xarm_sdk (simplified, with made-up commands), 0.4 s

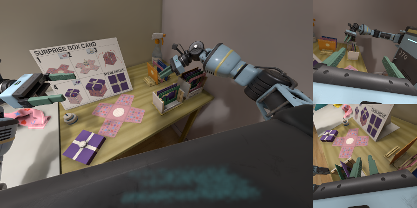R 586 -176 168, 14 79 -60, 98 -17 0, 20. L 424 199 297, 1 -100 -7, -100 -1 6, 110. Base. Camera 99 -19 516, 63 -16 -76, -25 -97 0
right.set_servo_cartesian([585.9, -175.9, 168.3, -179.7, -53.3, 79.7])
right.set_gripper_position(153)
left.set_servo_cartesian([424.5, 199.4, 296.7, 137.6, -84.6, -47.0])
left.set_gripper_position(850)
base.move(0.0, 0.0, 0.0)

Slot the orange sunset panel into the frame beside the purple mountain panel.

right.set_servo_cartesian([653.9, -168.3, 166.7, -180.1, -53.5, 52.4])
left.set_servo_cartesian([424.7, 199.4, 296.0, 137.1, -84.5, -46.4])
base.move(0.1, -0.1, 0.0)
